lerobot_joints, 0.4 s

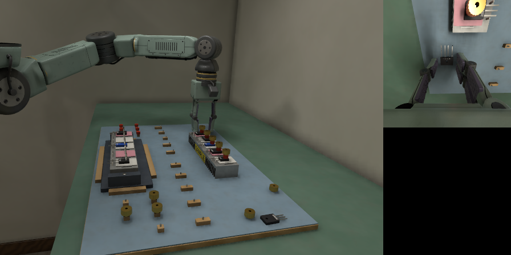R joints -31 106 89 89 73 91 54, 754 -144 40, -1 0 -100, -92 38 1, 42. Torso joints 570. Base. Camera 214 -783 292, 58 76 -29, 80 -60 5
{"j1.pos": -30.8, "j2.pos": 106.2, "j3.pos": 89.0, "j4.pos": 89.3, "j5.pos": 73.4, "j6.pos": 91.3, "j7.pos": 53.7, "grip.pos": 35, "t1.pos": 569.9, "forward.pos": 0.0, "left.pos": 0.0, "turn_left.pos": 0.0}

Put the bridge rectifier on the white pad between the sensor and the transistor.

{"j1.pos": -30.9, "j2.pos": 105.6, "j3.pos": 89.7, "j4.pos": 90.0, "j5.pos": 74.2, "j6.pos": 90.4, "j7.pos": 52.9, "grip.pos": 35, "t1.pos": 569.9, "forward.pos": -0.2, "left.pos": 0.0, "turn_left.pos": 0.0}
